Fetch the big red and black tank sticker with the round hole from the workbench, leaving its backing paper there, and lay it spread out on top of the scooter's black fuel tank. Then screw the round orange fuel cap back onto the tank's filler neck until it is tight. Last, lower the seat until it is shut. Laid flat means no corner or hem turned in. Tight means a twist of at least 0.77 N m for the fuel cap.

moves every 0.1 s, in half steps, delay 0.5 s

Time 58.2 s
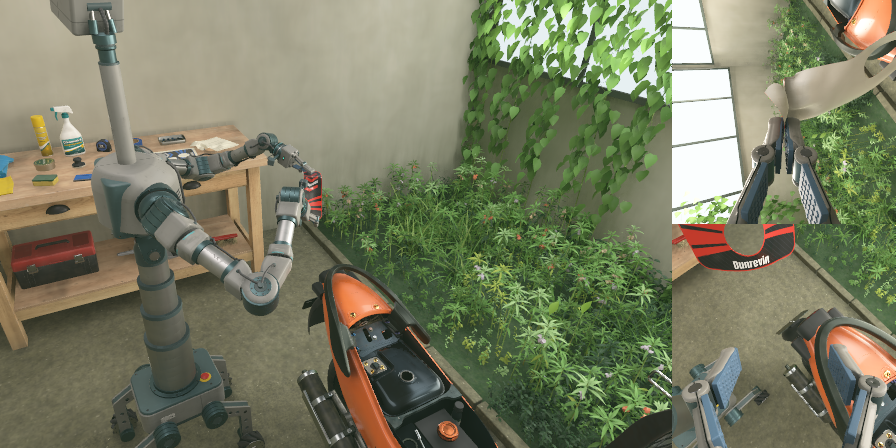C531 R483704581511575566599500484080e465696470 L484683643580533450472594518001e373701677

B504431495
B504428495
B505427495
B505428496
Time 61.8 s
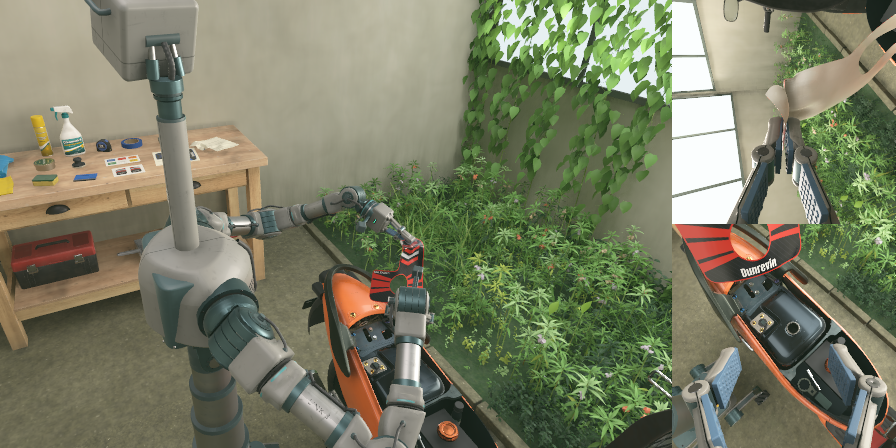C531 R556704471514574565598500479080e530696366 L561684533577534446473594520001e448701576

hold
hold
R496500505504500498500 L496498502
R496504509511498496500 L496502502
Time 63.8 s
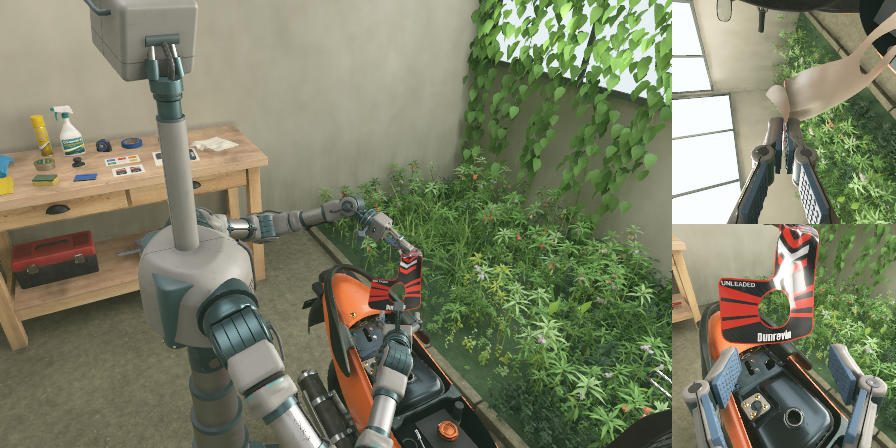C531 R552717486516510598598486485080e511717359 L561693534576535445472594521001e446705575

R496500505508498496500e482522531
hold
L498496499
hold
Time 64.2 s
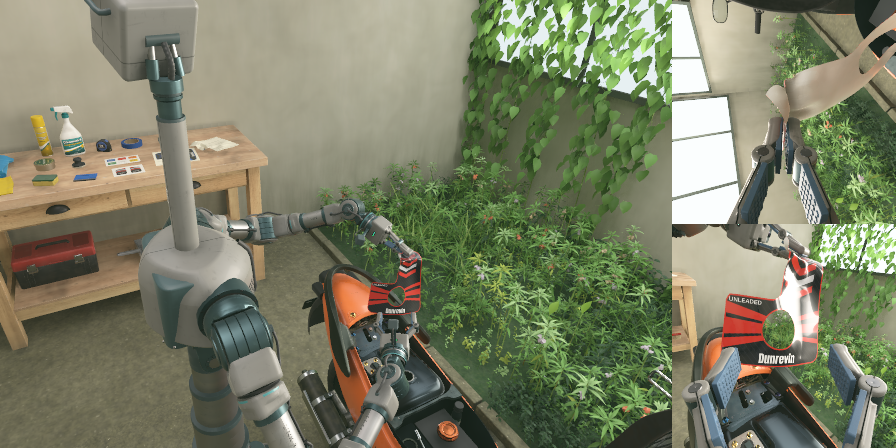C531 R551722490514488598597481484080e495739374 L561696534576535445472594521001e446707575

hold
hold
hold
hold
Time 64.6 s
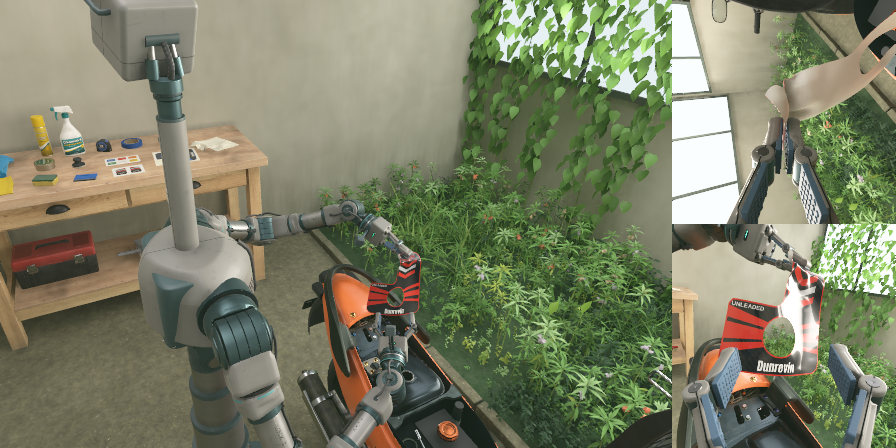C531 R551722491513484598597480484080e492742378 L561696534576535445472594520001e446707575

hold
hold
hold
hold
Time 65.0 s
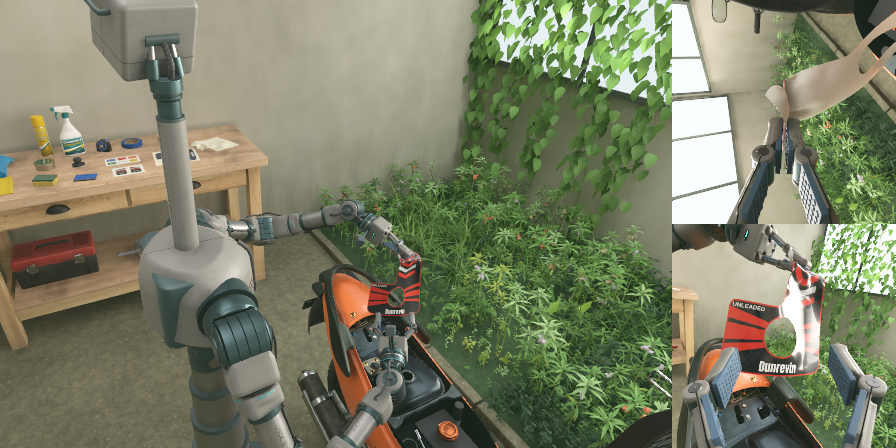C531 R551722491513484598597480484080e492742378 L561696534576535445472594520001e446707575

R496500499500504497500 L497498498500498500500
R493504500502508494495 L498498496500494500500
R489512502504514491500 L499496494500490500500
R484518501504520488495 L499496494500486500500
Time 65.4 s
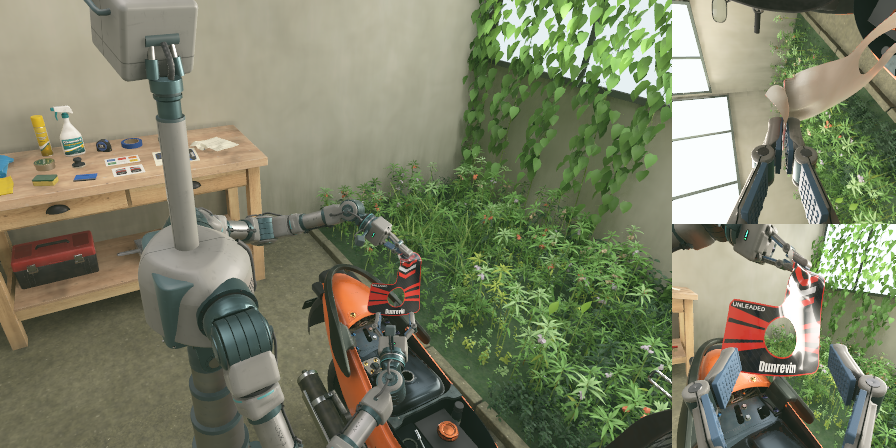C531 R551722491513484598597480484080e492742378 L561696534576535445472594520001e446707575

R482520501503522485500 L499498492500484500500
R483520500505524484496 L500496490500484500500
R483522500505524484500 L500496490500482500500
R483522500505524484497 L500498493500482500500
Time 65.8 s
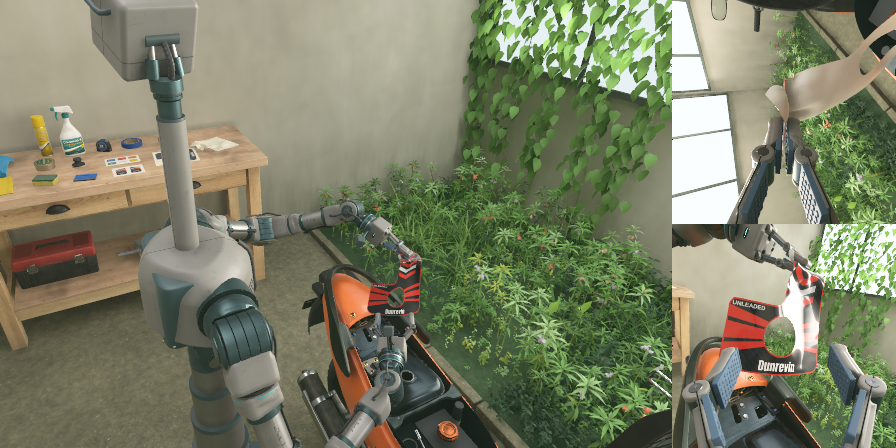C531 R550723491517483597595477480075e487744379 L561696533578534447472594519001e445707575

R482522501505524484500 L499498492501484498500
R483522500503524485496 L500496490501484498500
R483522500503524485500 L500496490500482500500
R483522500505524484496 L502496491500482500500
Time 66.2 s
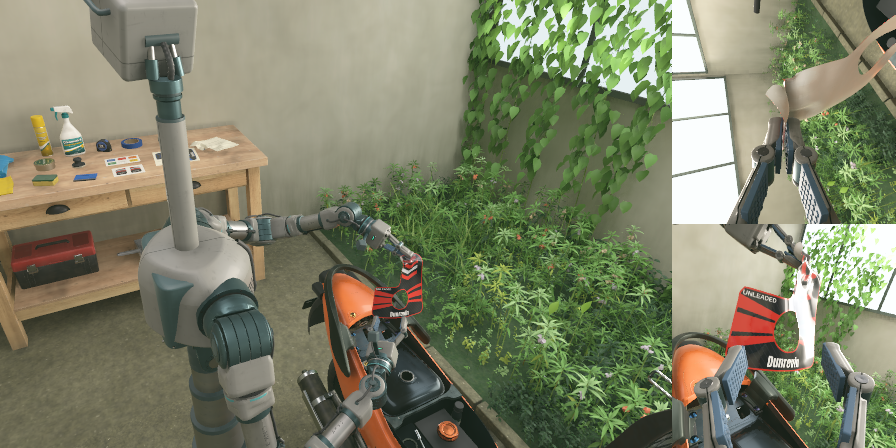C531 R547728491530477593587468464067e471750386 L561696532583535457469594516001e445708574

R483520500505524484500 L502498491500484500500
R484518501503522485500 L502496491500484500500
R488514499503516490500 L499496494500488500500
R494506498503510492500 L499496494500492500500
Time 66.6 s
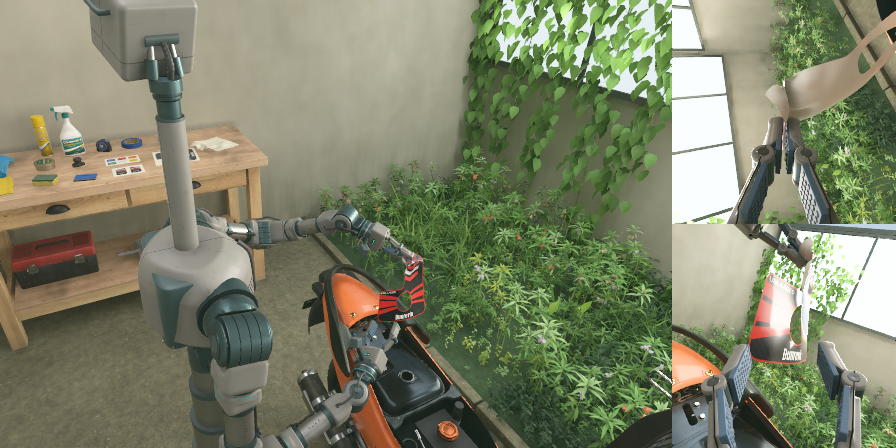C531 R543734491544470584574458447060e453753400 L562696530589534469468594511001e446711572

R497502498
R498498499
hold
hold
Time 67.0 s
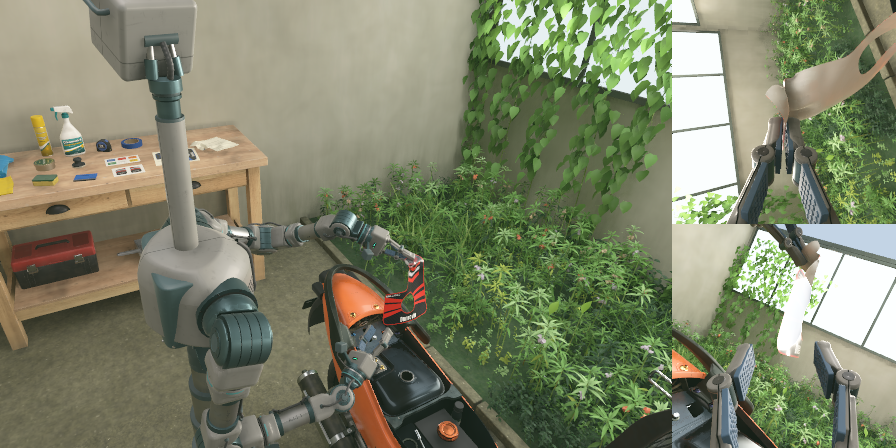C531 R540739491553463576560453435056e440750415 L562696529592534479466594508001e448714568

hold
hold
R501498496
L500496497
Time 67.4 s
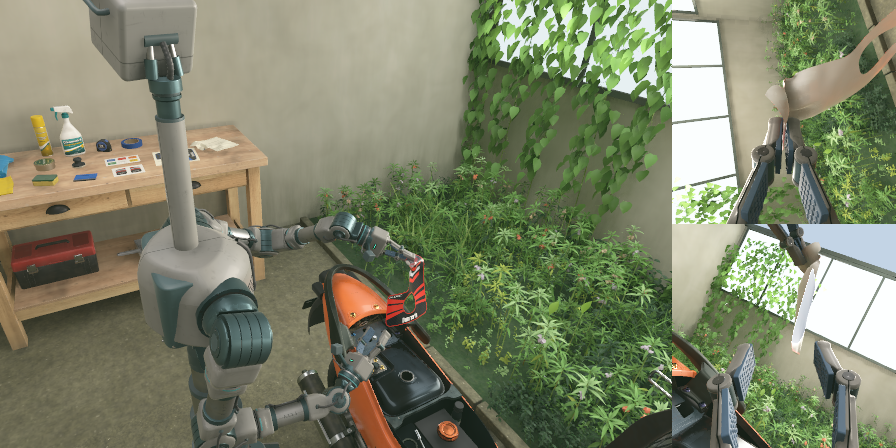C531 R540739491554461575558452434056e439750417 L562696528592534481466594507001e448714568

hold
R500498497
hold
hold
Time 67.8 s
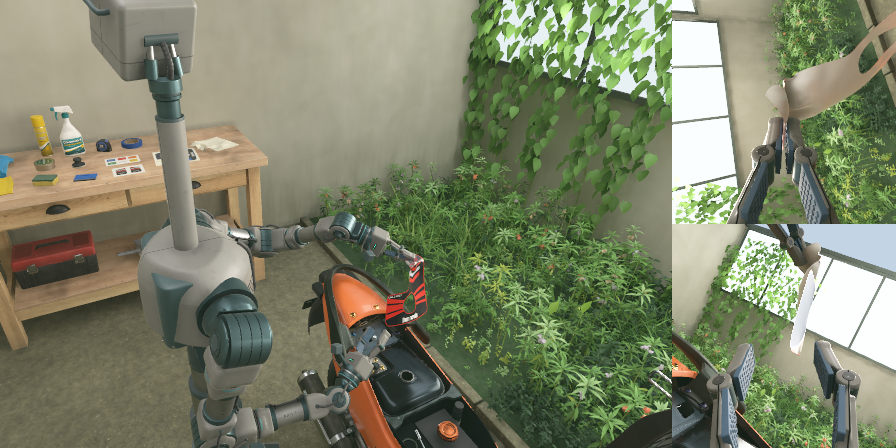C531 R540739491554461575558452434056e439750417 L562696528592534481466594507001e448714568

R503494502500500500496
R510490507500500500487
R519484511
R527478515500500500487
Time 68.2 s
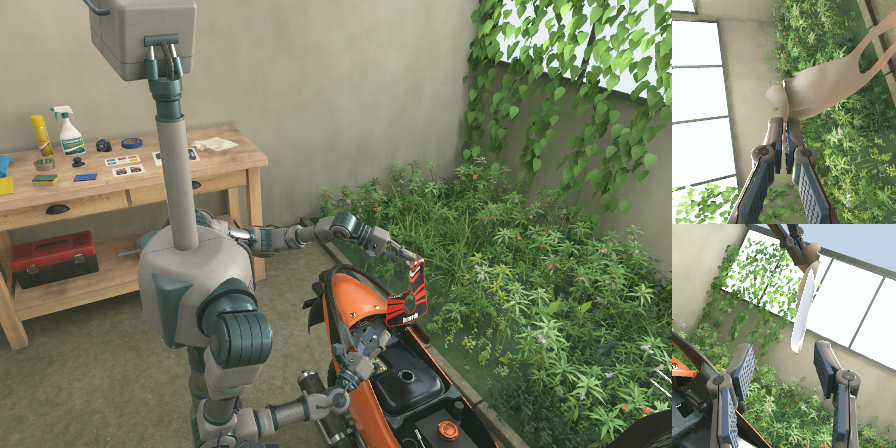C531 R540740491554461575558452434056e439750417 L563696528592534481466594507001e448714568

R530476517
R530476517500502500474
R522478514
R516484509502500501478
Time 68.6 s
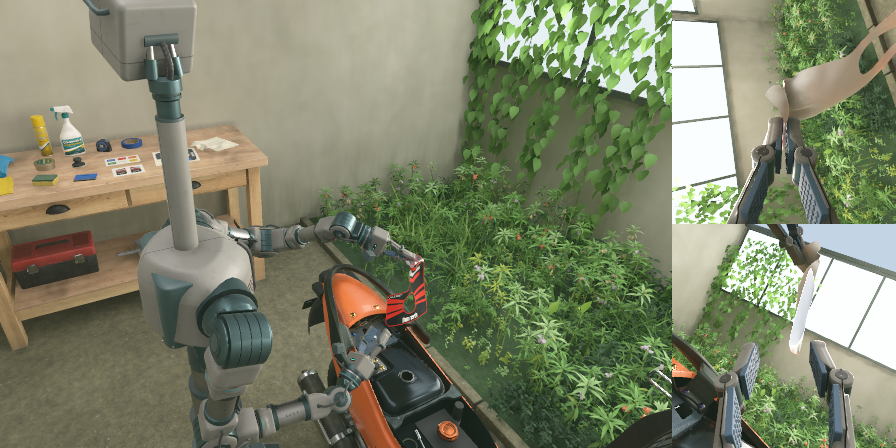C531 R541738492554461575558452434043e442751418 L563696528592534481466594507001e448714568

R508490503
R504492501
hold
hold
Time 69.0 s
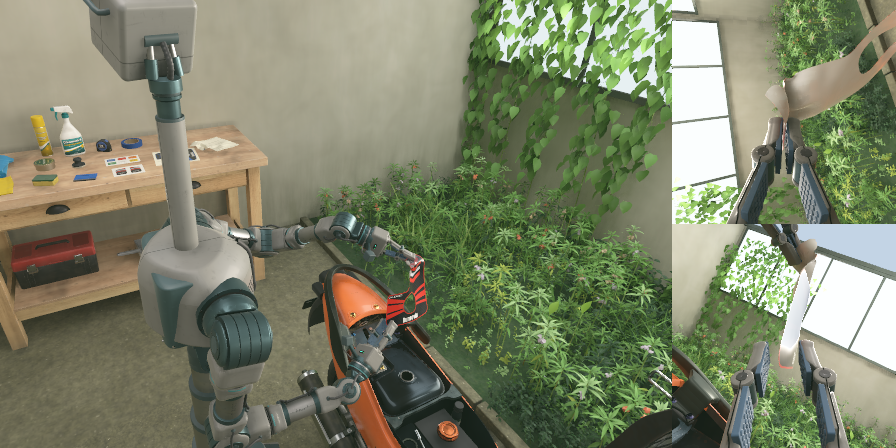C531 R548734496554461574557453433014e448752420 L563696528592534481466594507001e448714568

hold
hold
hold
hold
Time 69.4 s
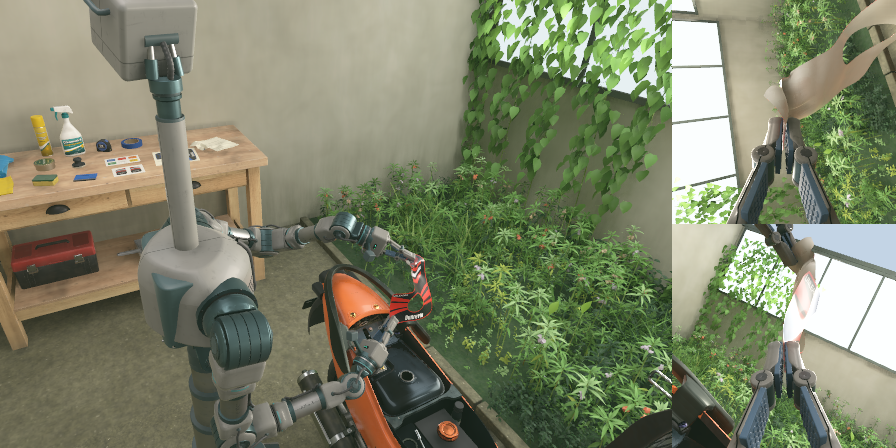C531 R550732497554461574558453433001e450752420 L563696528592534481466594507001e448714568

hold
hold
hold
hold
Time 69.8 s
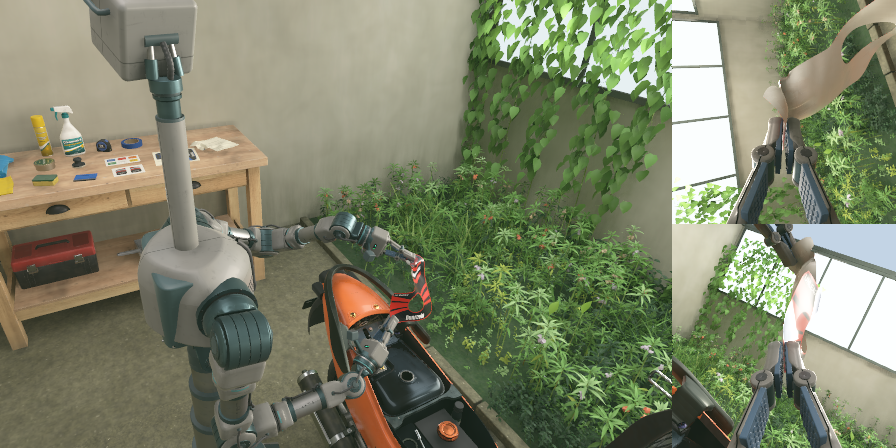C531 R550732497554461574558453433002e450752420 L563696528592534481466594507001e448714568

R501504496495500496500 L498508499
R503510492490498493500 L499522502500504500500
R506522485481496489500 L501540506502508501500
R509530482475496484500 L500556510502510501500
R511536481470496480500 L500568510500512500500
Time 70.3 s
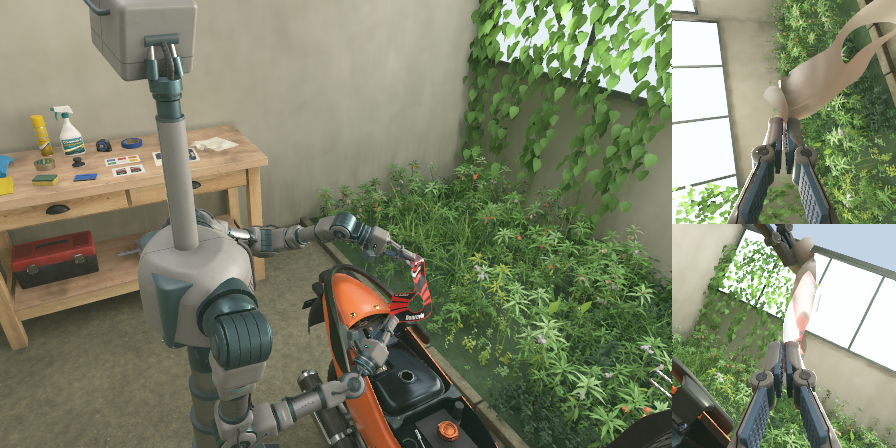C531 R550732497554461574558453433002e450752420 L563696528592534481466594507001e448714568

R511536481468496479500 L499570512500512500500
R511538481468496479500 L500570513502512501500
R513536482468496479500 L500570513502512501500
R513534485467496481500 L499570512500512500500
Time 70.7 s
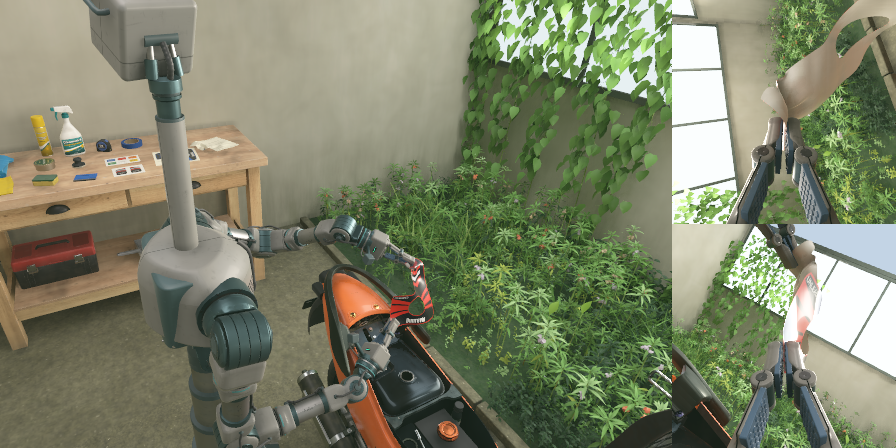C531 R551736495551466579555443440001e454753414 L563702530591535477466594509001e445716569

R513534485469496482500 L499570512500512500500
R513534485470496480500 L500572513502512501500
R514532488468494479500 L500570513502512501500
R514532491467494481500 L500570513502510501500
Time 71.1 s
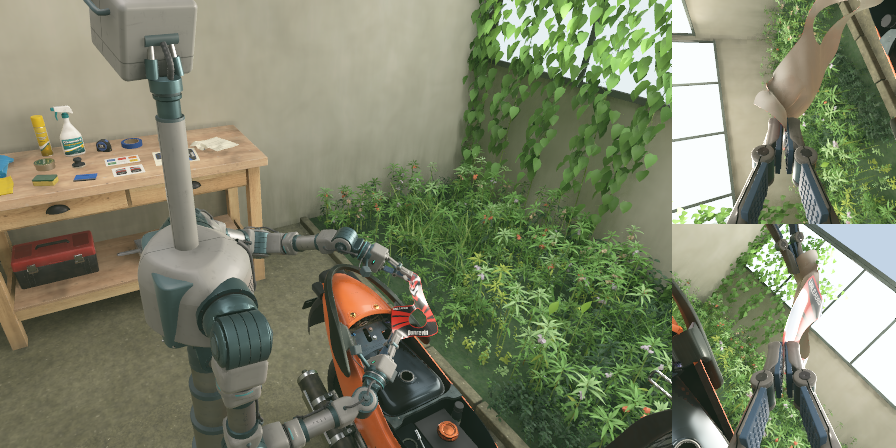C531 R554746491543479588545421459001e461753405 L563720533588536468467593512001e440717571

R515530493467496481500 L499570512502510501500
R514528495468496479500 L499572512500512503500
R514528498468496479500 L500570513502512501500
R516526499470496480500 L500566510502512501500
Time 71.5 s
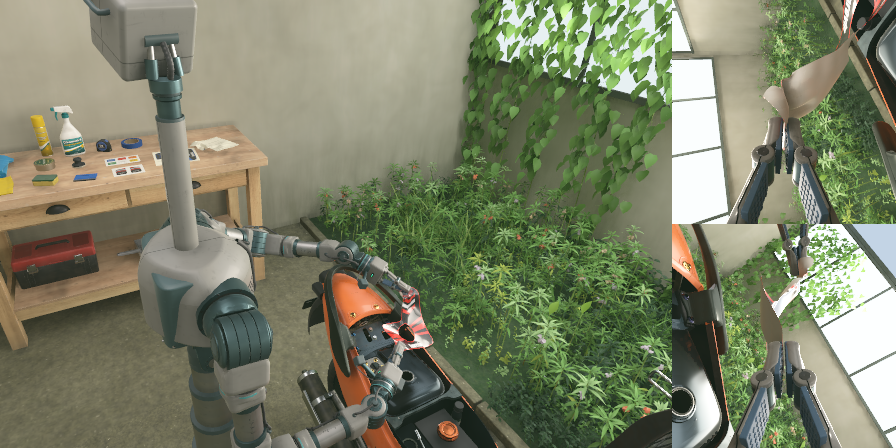C531 R557754489538494592533408481001e469752397 L564736536585536461467593516001e439717572

R514524498471496481500 L500562510502510501500
R508518499478496486500 L500546507502508501500
R506510499486498492500 L498528503
R500502500492500497500 L497510500500502500500
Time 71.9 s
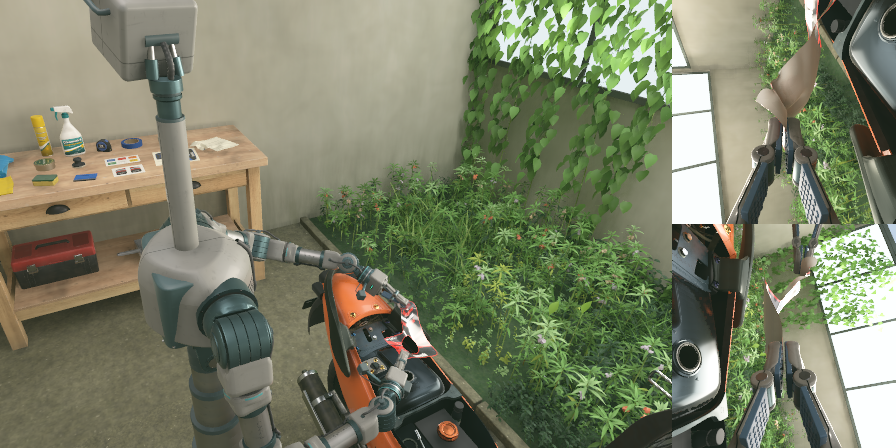C531 R560760488535509593521402501001e477750392 L564750539581537455468593518001e441722566

L497502500
R497496500
hold
hold
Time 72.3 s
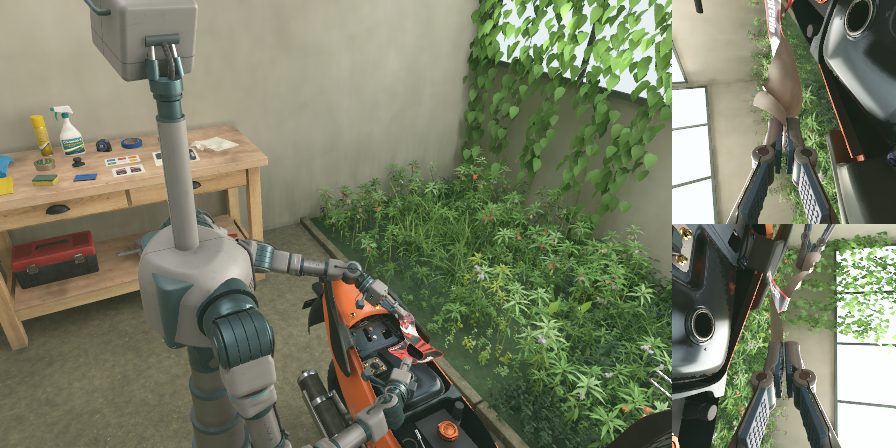C531 R564765488534522591509402520001e482749389 L565763541577538449468593521001e445725560

hold
L497494500
R497496500 L496494502
hold
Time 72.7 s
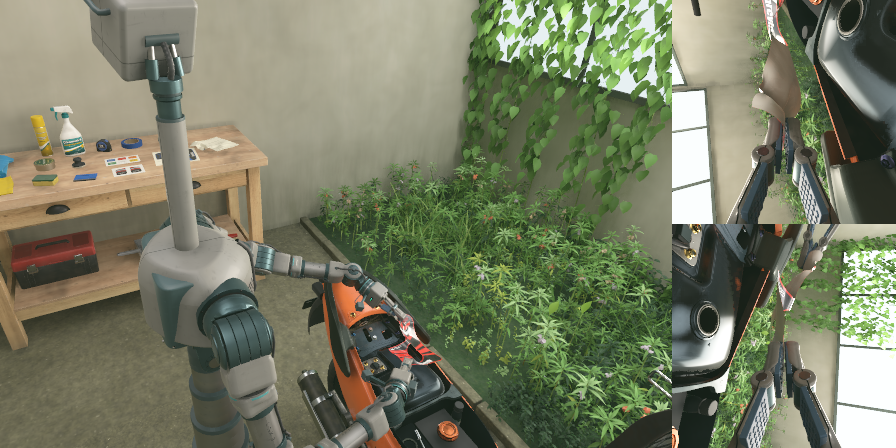C531 R563765488535523591508403522001e482749389 L565764541577537449469593520001e445726559

hold
hold
hold
hold
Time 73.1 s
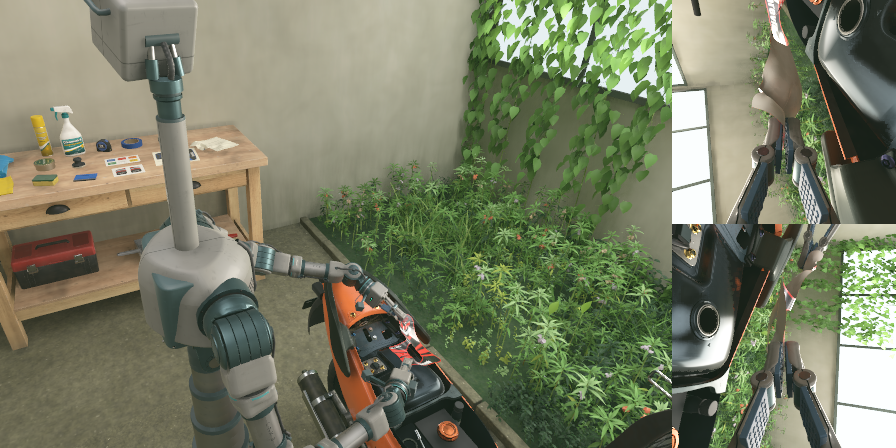C531 R563765488535523591508403522001e482749389 L565764541577537449469593521001e445725559

hold
hold
hold
hold
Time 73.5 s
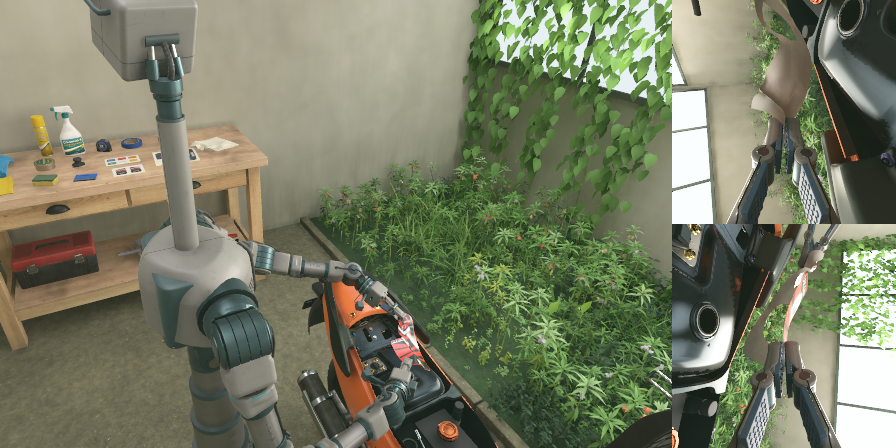C531 R563765488535523591508403522001e482749389 L565764541577538449469593521001e445725559

hold
hold
hold
R498500499 L498498499
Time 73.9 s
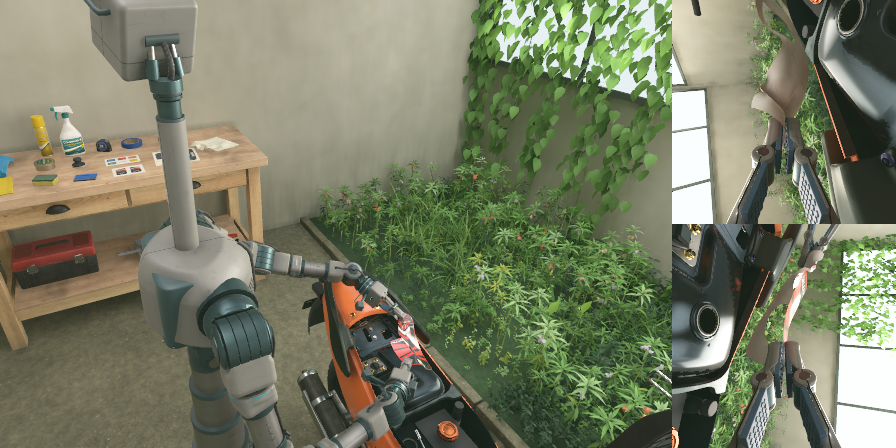C531 R563765488535523591508403522001e482749389 L565764541577538449469593521001e445725559

R500502497501500498500 L500502497503500500500
R504506495 L502506494502498501500
R506510492503500500500 L503510492502498501500
R504512491504500498500 L503512492502498501500
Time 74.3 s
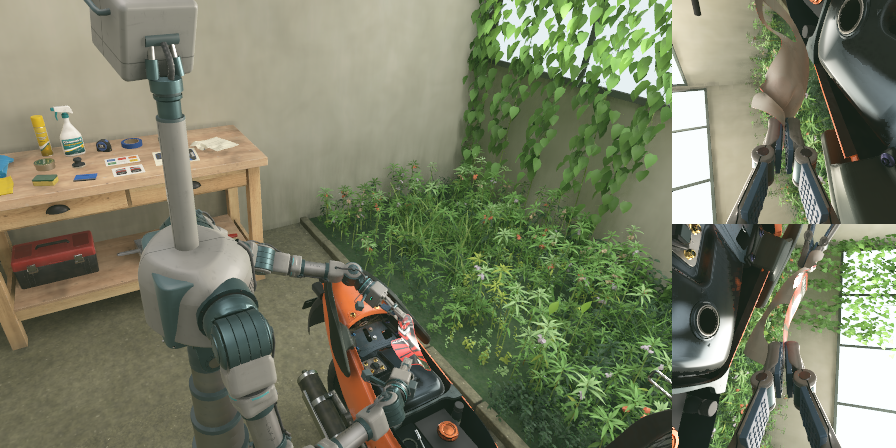C531 R563765488535523591508403522001e482749389 L565764541577538449469593521001e445725559

R504514491 L503514492503498502500
R504514491501500498500 L503514492503498502500
R504512491503500500500 L502512494502498501500
R503508492 L501508496502498501500
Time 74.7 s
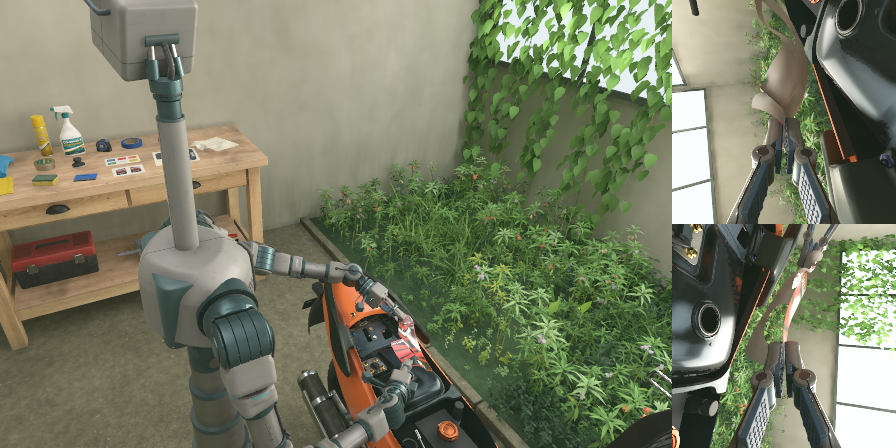C531 R564767487535522591508403521001e482749390 L565765540577538450468592521001e446726558

R501504496501500498500 L500502497
L500498497
hold
hold
